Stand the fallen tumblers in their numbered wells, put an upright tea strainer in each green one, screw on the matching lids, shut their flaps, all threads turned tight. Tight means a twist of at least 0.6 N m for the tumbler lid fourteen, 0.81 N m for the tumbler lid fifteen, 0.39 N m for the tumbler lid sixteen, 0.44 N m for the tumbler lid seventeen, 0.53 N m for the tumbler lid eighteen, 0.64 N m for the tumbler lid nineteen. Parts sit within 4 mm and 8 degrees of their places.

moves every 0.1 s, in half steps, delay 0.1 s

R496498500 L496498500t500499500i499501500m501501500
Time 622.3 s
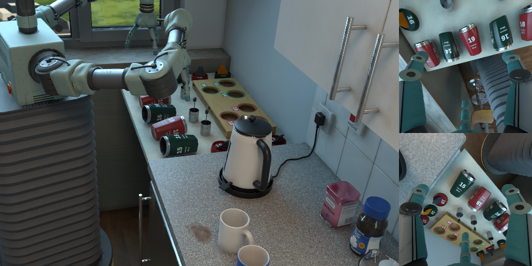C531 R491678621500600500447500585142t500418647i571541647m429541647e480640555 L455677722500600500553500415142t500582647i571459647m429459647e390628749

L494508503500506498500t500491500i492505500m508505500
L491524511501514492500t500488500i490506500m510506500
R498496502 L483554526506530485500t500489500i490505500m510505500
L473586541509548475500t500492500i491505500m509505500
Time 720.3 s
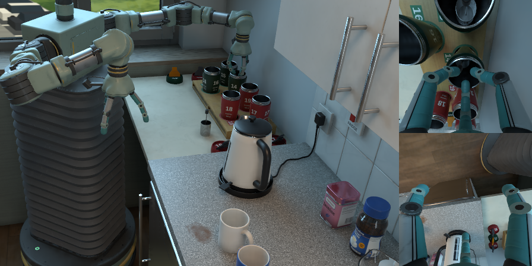C531 R450677561500600500540500592142t500418647i571541647m429541647e390640532 L558708740500600500568500573027t500520647i522487648m483490647e490652762

Li502498500
L496496500i499500500
Li497502500
Li496503499
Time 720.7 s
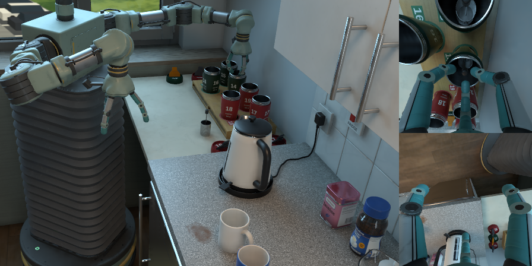C531 R451677561500600500540500592142t500418647i571541647m429541647e390640532 L558708740500600500568500573030t500520647i525486648m482490647e490652762

Li496503499
Li495503499
L496496502
hold
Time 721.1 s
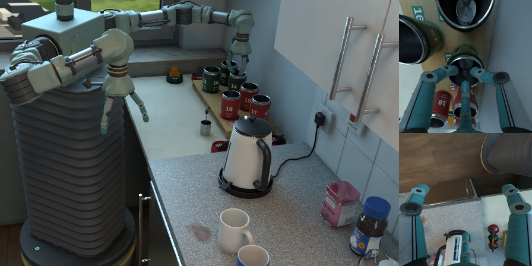C531 R450677561500600500540500592142t500418647i571541647m429541647e390640532 L558708740500600500568500573026t500520647i520489647m482490647e490652762

hold
Li499500500
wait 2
L498500498t500494500i495503500m504502500
L501502494
L501504492t500494500i495503500m504502500
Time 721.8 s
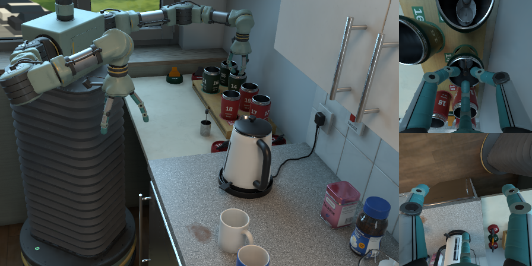C531 R450677561500600500540500592142t500418647i571541647m429541647e390640532 L558708740500600500568500573020t500517647i516491647m484491647e490652762

L501506494t500495500i495503500m505503500
L498508496
L496510500t500496498i495503497m505503498
L494508503t500500499i499501500m502501500
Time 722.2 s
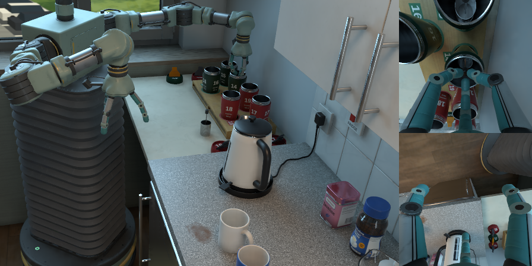C531 R451678561500600500540500592142t500418647i571541647m429541647e390640532 L559710739500600500568500573008t500511647i510494647m489494647e491653761

L491506509500506500500
L491504509500538500500t500501501i501500501
L493504505502576500500
L496504504502602500500
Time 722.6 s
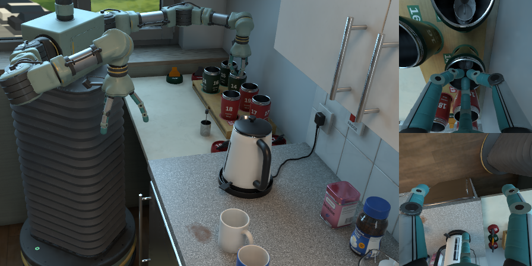C531 R450677561500600500540500592142t500418647i571541647m429541647e390640532 L558710740501600499576500564006t500511646i510494647m490495646e490653763

L498502502502606500500
L498498504500574502500m501499500
L498492502500538502500t500504500i503499499m498497500
L498488502t500510500i508496499m492493500
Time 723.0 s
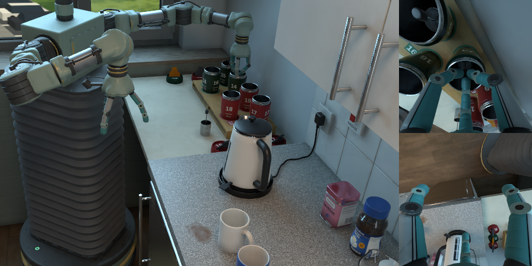C531 R450678561500600500540500592142t500418647i571541647m429541647e390640532 L558710740500600500599500515008t500512647i511494647m489495647e490651762

L496484500i509495499m491493500
L496484500t500505499i505497500m494497500
L496484500m498500500
Lt500499500
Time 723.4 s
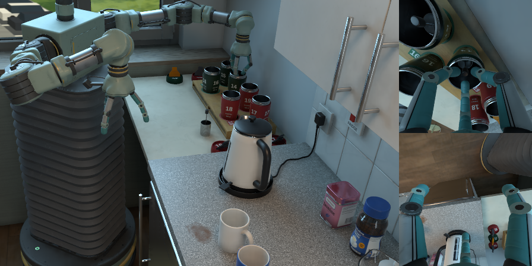C531 R451677561500600500539500592142t500418647i571541647m429541647e390640532 L558708741500600500599500513026t500521647i518490646m482489646e490650762

hold
hold
hold
L496484500
L496470498t500502500i501499500m499499500
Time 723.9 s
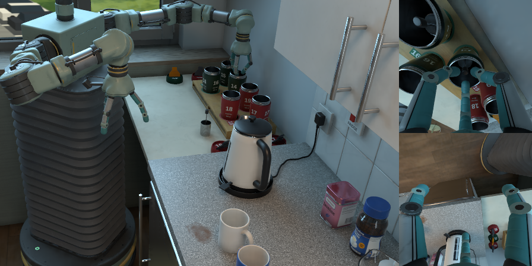C531 R451677561500600500540500592142t500418647i571541647m429541647e390640532 L558708741500600500599500513025t500520647i518490646m482490646e490650762

L491450487500502498500
L485442472500506498500
L469452438500516500500
L455472404500528500500
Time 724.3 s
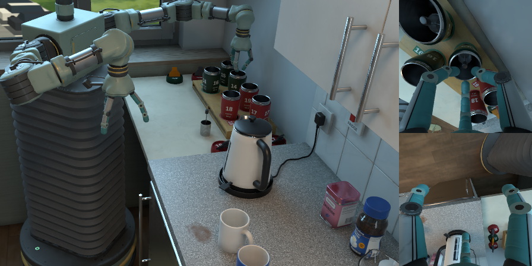C531 R450677561500600500540500592142t500418647i571541647m429541647e390640532 L557700738500600500599500511027t500522647i519489646m481489646e490645762

L442488377500542500500
L437494366500554500500
L435496362500562500500
L435498362500564502500
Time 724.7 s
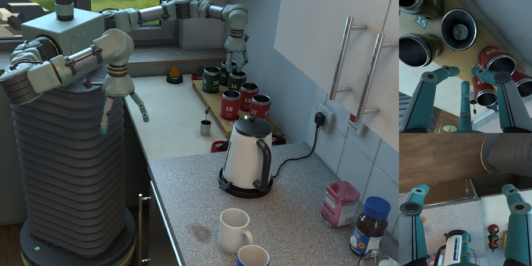C531 R450677561500600500540500592142t500418647i571541647m429541647e390640532 L547698716501600500599499484027t500522647i519489646m481489646e491644758

L435498362500566502500
L435498364500566502500
L435498362498566500500
L437498364498564500500
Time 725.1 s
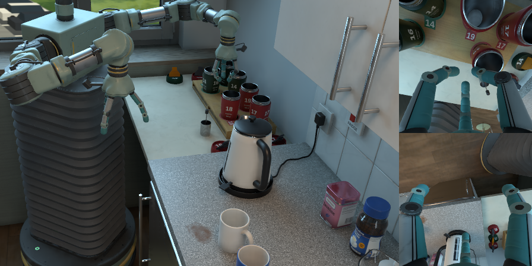C531 R450678561500600500540500592142t500418647i571541647m429541647e390640532 L536698691500600501584500445027t500522647i519489646m481489646e496643747

L439504366498558500500
L440514372500550500500
L452532396500536500500
L463544423500524500500
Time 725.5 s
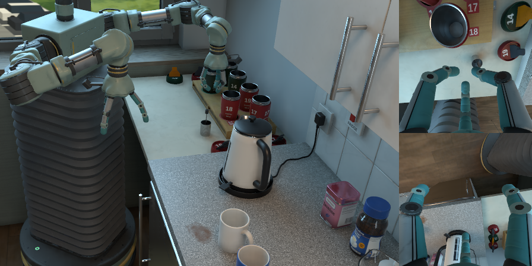C531 R450678561500600500540500592142t500418647i571541647m429541647e390640532 L525699667500600501560500420027t500522647i519489646m481489646e500643731

L479536459
L490518485498504500500
hold
hold
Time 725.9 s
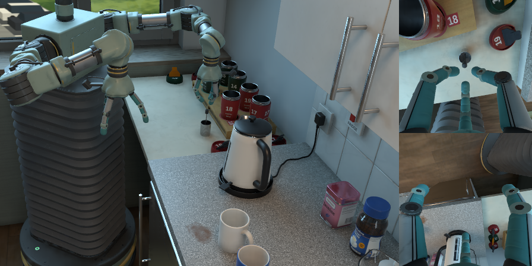C531 R450678561500600500539500592142t500418647i571541647m429541647e390640532 L522705659500600500554500416027t500522647i519489646m481489646e500646727

hold
hold
hold
L500498504
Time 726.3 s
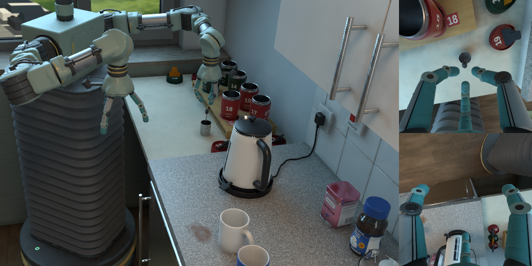C531 R450678561500600500540500592142t500418647i571541647m429541647e390640532 L522705659500600500554500416027t500522647i519489646m481489646e500646727

L502498504
hold
L500498504
hold
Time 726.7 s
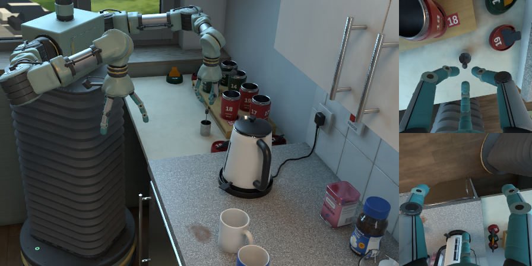C531 R450678561500600500540500592142t500418647i571541647m429541647e390640532 L522705660500600500554500416027t500522647i519489646m481489646e500646727

hold
L498520502
L498540502
L498554504
L498548504t500495500i497502500m503502500
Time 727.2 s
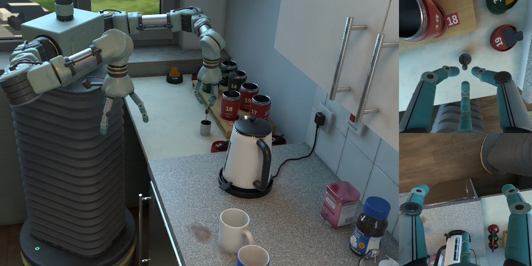C531 R450678561500600500540500592142t500418647i571541647m429541647e390640532 L522710660500600500554500416027t500522647i519489646m481489646e501649727

L498536504i496502500m504502500
L498522502t500494500i496502500m504502500
Lt500494500i496502500m504502500
L498502502t500495500i496502500m504502500
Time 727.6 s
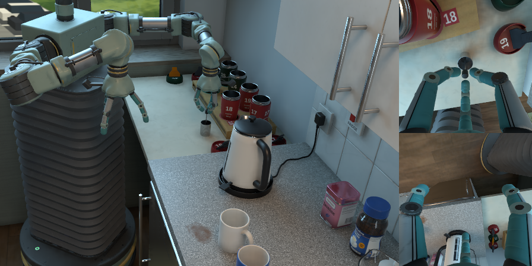C531 R450678561500600500539500592142t500418647i571541647m429541647e390640532 L522717660500600500554500416018t500516647i515491646m485491647e501653727

Lt500494500i496502500m504503500
Lt500494500i496503500m504503500
Lt500499499i499501499m501501499
L500496502t500497497i496503497m504503497
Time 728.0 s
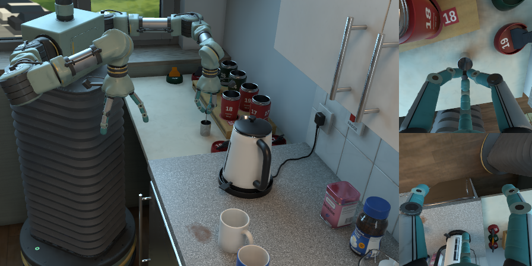C531 R450678561500600500539500592142t500418647i571541647m429541647e390640532 L522717660500600500554500416011t500511648i513492647m488493647e501653727

L498486502
L498468504m504502498
L499440510
L500416520500496500500
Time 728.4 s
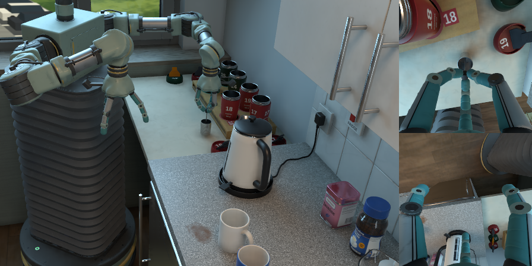C531 R450678561500600500540500592142t500418647i571541647m429541647e390640532 L522714660500600500554500416010t500511646i512493646m488493646e501650728

L501394542500490500500
L503382565500484500500
L505374583500474500500
L504374589500468502500
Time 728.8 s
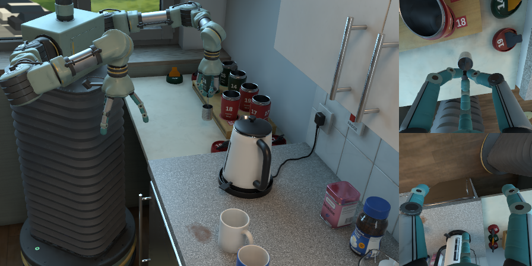C531 R450678561500600500540500592142t500418647i571541647m429541647e389640532 L523695668501600500559500419010t500511646i512493646m488493646e498638736

L505382595500464502500
L504394601500464500500
L507418614500462500500
L508440626502462500500
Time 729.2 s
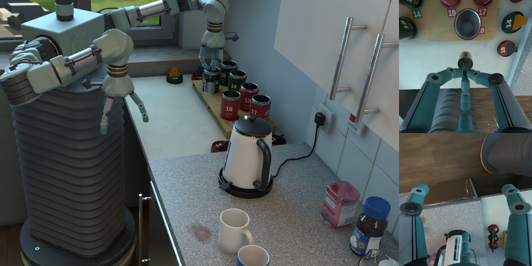C531 R450678561500600500540500592142t500418647i571541647m429541647e390640532 L524675685500600500575499434010t500511646i512493646m488493646e491628749

L508466640502462500500
L509484648500462500500
L508496654500462500500
L508498654500462500500
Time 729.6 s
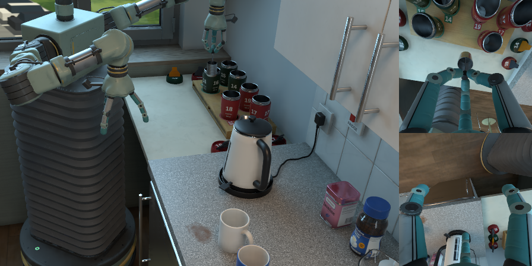C531 R450678561500600500539500592142t500418647i571541647m429541647e390640532 L526669710500600499589500454010t500511646i512493646m488493646e483628766

L508500654502466500500
L509506648502472500500
L508524626502478500500
L505538595502486500500
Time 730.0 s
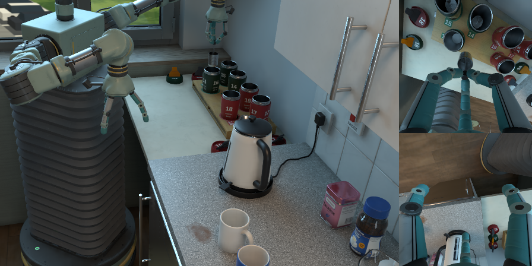C531 R450677561500600500540500592142t500418647i571541647m429541647e390640532 L528670737500600499596500473010t500511646i512493646m488493646e474632780

L502532555
L499516524
hold
hold
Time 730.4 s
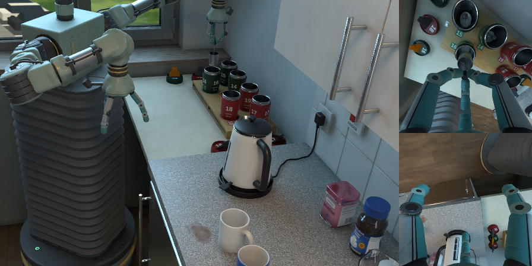C531 R451677561500600500539500592142t500418647i571541647m429541647e390640532 L529676747500600500597500478010t500511646i512493646m488493646e471636783

hold
hold
hold
L496496498t500497499i496501498
hold
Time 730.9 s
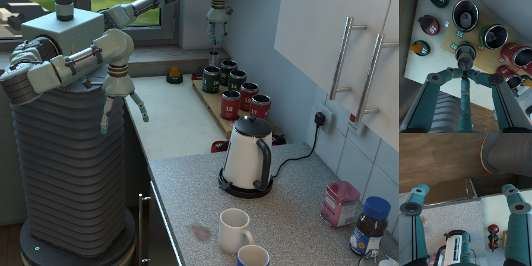C531 R450677561500600500539500592142t500418647i571541647m429541647e390640532 L529676747500600500597500478010t500511646i512493646m488493646e471636783

hold
L496496498
hold
hold
hold
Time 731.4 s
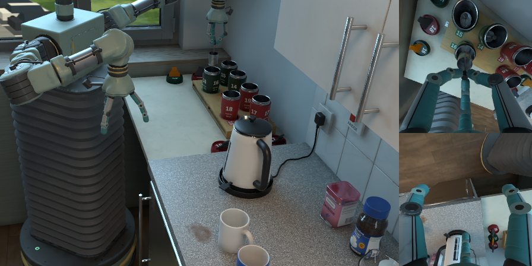C531 R450677561500600500540500592142t500418647i571541647m429541647e390640532 L529675747500600500597500478010t500511646i512492646m488493646e471635783

L496506500
L496518500498498500500
L496536500
L498554500496500498500
L496572500
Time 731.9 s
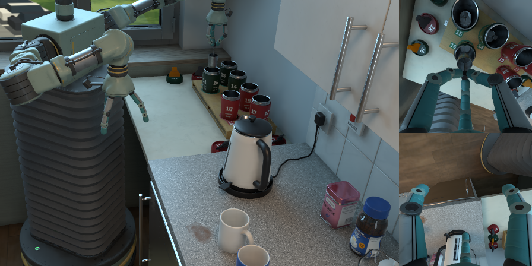C531 R450677561500600500540500592142t500418647i571541647m429541647e390640532 L529680746500600499598500478010t500511646i512492646m488493646e471639784

L496584500
L496590500
L498590500
L498578500i497503499m505502498
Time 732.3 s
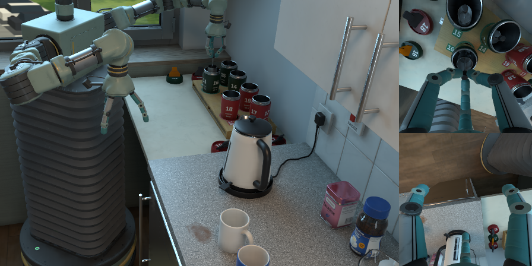C531 R450677561500600500540500592142t500418647i571541647m429541647e390640532 L529695746501600499597499478010t500511646i512492646m488493646e470646787

L496564500
L496546500
L496534500t500498500i497502499m503501499
L498520500t500499500i499500500m501501500
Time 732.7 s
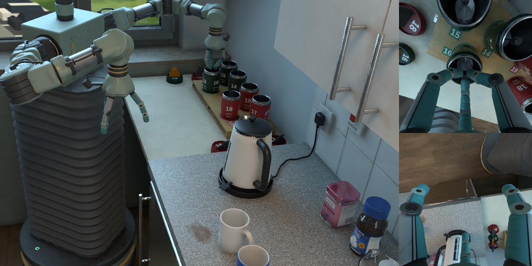C531 R451677561500600500540500592142t500418647i571541647m429541647e390640532 L529707746501600499597499478010t500511646i513493646m489493646e470650788

L498512500t500501500i500499500m499500500
Lt500502500i502499500m498499500
L498498500t500503499i503498499m497498499
L498492500t500504499i504498499m496498499
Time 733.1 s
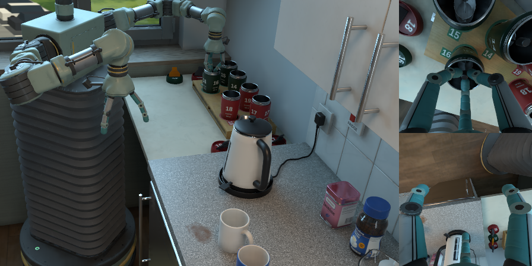C531 R451677561500600500539500592142t500418647i571541647m429541647e390640532 L529710746501600498597499478014t500513647i514492647m487492647e470651788

L496488500t500507500i504498500m496498500
L496488500
L496488500m498499501
L498490500t500502500
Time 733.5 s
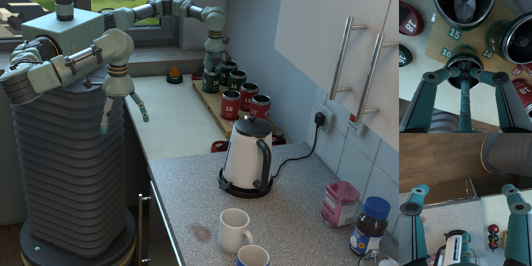C531 R450677561500600500540500592142t500418647i571541647m429541647e390640532 L529709746501600498597499478024t500520647i518490646m483490646e470650788

L498490500
Lm499500500
hold
hold
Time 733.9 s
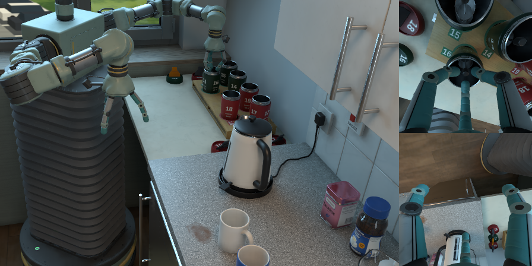C531 R451677561500600500540500592142t500418647i571541647m429541647e390640532 L529708746501600498597499478026t500521647i518490646m482490647e470650788

L496498498502500500500t500496500i497502500m504502500
L497500494t500490500i492505500
L495502493504500500500t500495500i496502500m504502500
L495506493t500495500i496502500m505503500
L496508496t500497500i497502500
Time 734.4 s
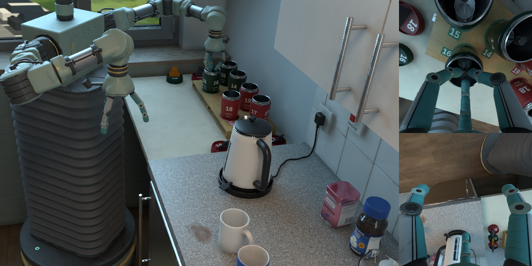C531 R451677561500600500540500592142t500418647i571541647m429541647e390640532 L528708746501600500597499478014t500514647i513493647m486492647e471650787

L498510500t500499499i499501499m501501499
L499508506t500492496i490506495m509505495
L501506512500494500500t500499500i498501500m502501500
L501504510500460500500t500494497i492504496m508504496
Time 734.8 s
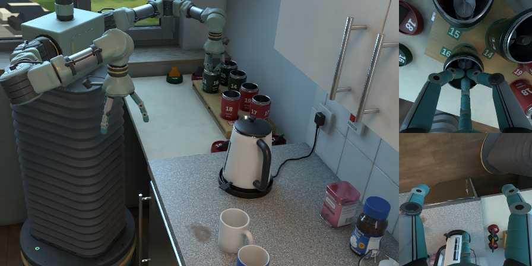C531 R451677561500600500539500592142t500418647i571541647m429541647e390640532 L528710746500600500598500478003t500509645i508496645m491495645e471650787

L499502506500424500500t500498499i497502498m504502498
L498504502500396500500
L498502502500394500500t500498499i496501498m504502498
L498498502500424500500t500497499i495502498m505503498
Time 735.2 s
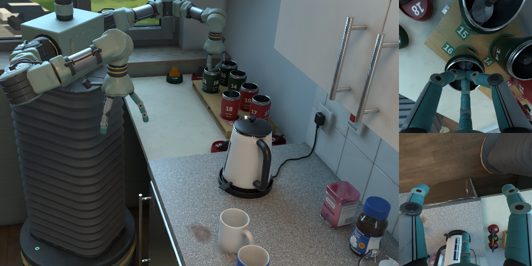C531 R450678561500600500540500592142t500418647i571541647m429541647e390640532 L529710746500600500597500523001t500508644i508497644m492495645e471652787

L498492502i495502497m505504497
L496488502t500501500i498500499m502502499
L496484502t500507501i505497501m495498501
L496484500t500511502i510494502m490495502
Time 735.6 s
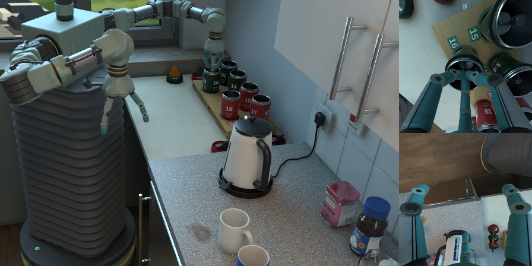C531 R451678561500600500539500592142t500418647i571541647m429541647e390640532 L529709747500600500589500546001t500509645i507496644m493496644e470652787

L498486498t500510502i510494502m490495502
L498490498
Li503498501
Lm499499500
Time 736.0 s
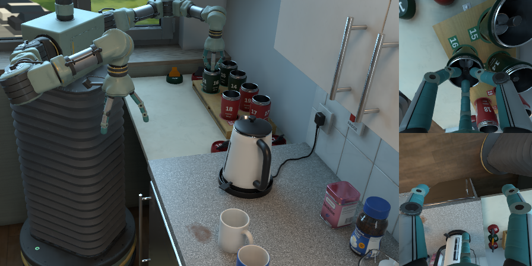C531 R450677561500600500539500592142t500418647i571541647m429541647e390640532 L529708747500600500589500546023t500519647i517491646m483491646e471651787

hold
L496496500
Lt500496500i496502500m504502500
L498498498t500495500
L500502498t500495500i496502500m504502500
L500506498t500495500i495503500m504502500
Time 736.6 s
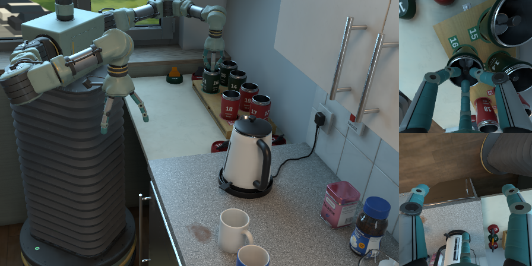C531 R450677561500600500540500592142t500418647i571541647m429541647e390640532 L529708747500600500589500546017t500516647i515492647m486492647e471651787

L500508498t500496500m504502500
L498508498t500496499i495503498m505503498
L498508500t500488494i485509491m515509491
L494508501t500497499i495503498m504503498
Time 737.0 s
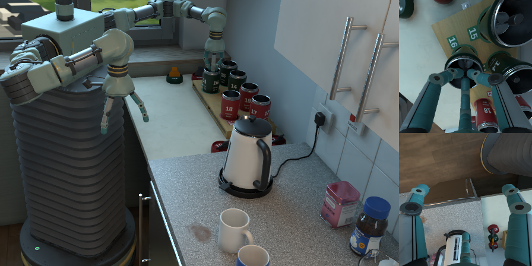C531 R451677561500600500540500592142t500418647i571541647m429541647e390640532 L529710746500600500589500546005t500511646i509495646m491495646e471652787

L491506505500506500500t500494497i492505496m508504496
L491506505500538500500t500498499i497501499m502501499e498492500
L496506504500576500500e502494498
L496506504500602502500
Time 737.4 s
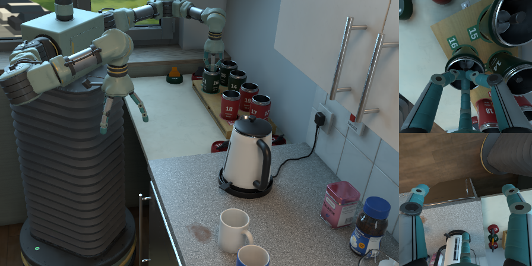C531 R450678561500600500540500592142t500418647i571541647m429541647e390640532 L528710746501600500594499534000t500508645i506496645m493496644e470651787

L496506504500606502500i497502498
L496502504500574502500
L496496502500538500500m504502498
L496490502t500502500i500500499m501500499
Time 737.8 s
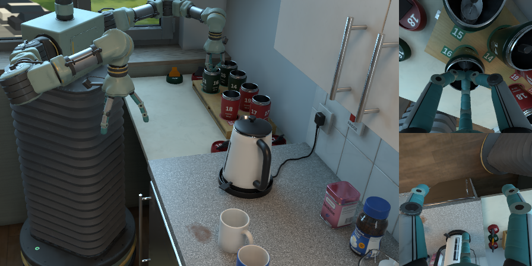C531 R450678561500600500539500592142t500418647i571541647m429541647e390640532 L528710747500600500598500480001t500508644i506496644m492496645e470651787

L498486502t500507501i506497501m496497501
L498484500t500511502i510494502m491494502
L498484500t500510502i510495502
Lm494496501
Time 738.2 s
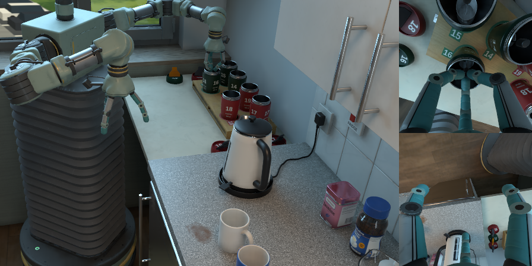C531 R451677561500600500539500592142t500418647i571541647m429541647e390640532 L528708747500600500598500478015t500516646i513492645m487493646e470650787

Lt500502500
hold
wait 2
Rt500508500i493496500m507496500 L498484500
Rt500512500i490494500m510494500 L496466500t500505500i504497500m496498500
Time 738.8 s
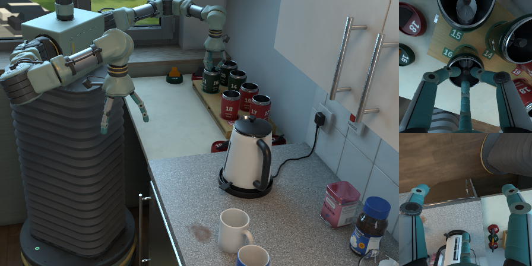C531 R451677561500600500540500592142t500418647i571541647m429541647e390640532 L528708747500600500598500478024t500520646i517490646m483490646e470650787

Rt500511500i490494500m510494500 L498442498500494500500t500513500i511493500m489494500
Rt500508499i491495499m509495499 L498426498500486500500t500521500i518489500m482490500
Rt500506500i491495500m509495500 L502426500500464500500t500525500i522487500m478487500
Rt500505500i491495500m509495500 L510438501500442500500t500524500i522487500m478487500
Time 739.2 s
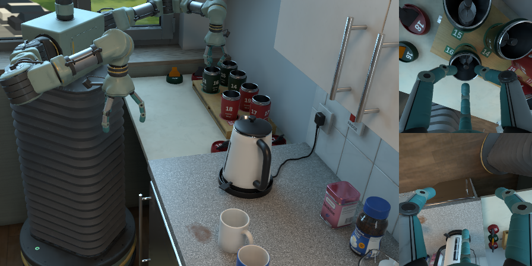C531 R450677561500600500540500592117t500432647i557533647m443533647e390640532 L529698747500600500599500483054t500536647i530483646m470483647e471646787

Rt500506500i496498500m504498500 L528460505500414500500e523478474
Rt500507500i496498500m504498500 L545478507500396500500
Ri500500499m500500499 L557492511500384500500
Rt500504501i489493500m511493500 L561496511500380500500
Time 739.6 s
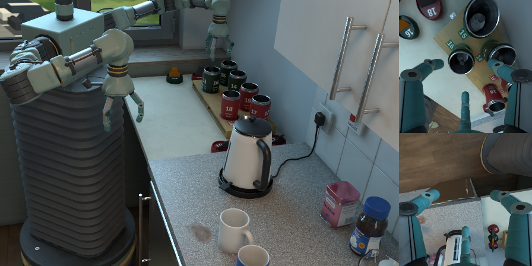C531 R450678561500600500540500592102t500440647i551530647m449530647e390640532 L535691748500600499593500536094t500556647i547472646m453472647e475644782

Rt500499500i498499500m502499500 L563498511500380500500
Rt500502500 L561498509500380500500
L559500509500380500500
L555502508500380500500
